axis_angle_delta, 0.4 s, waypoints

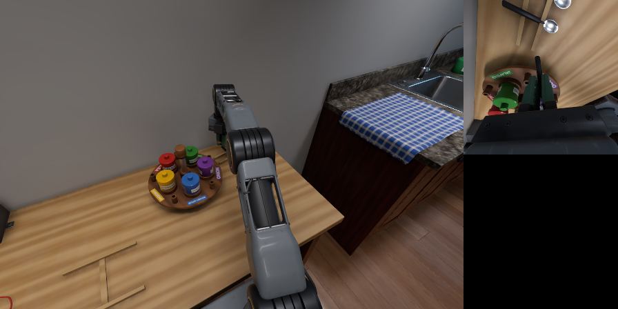R 628 -145 138, -9 10 -99, -73 -68 0, 8. Base. Camera 14 128 660, 67 -34 -66, -46 -89 0

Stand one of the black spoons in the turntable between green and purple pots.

position: -0.8 2.6 1.6; rotation: 0.58 0.34 -0.74 32.8; gripper: 0.0
base: 0.1 0.0 0.0
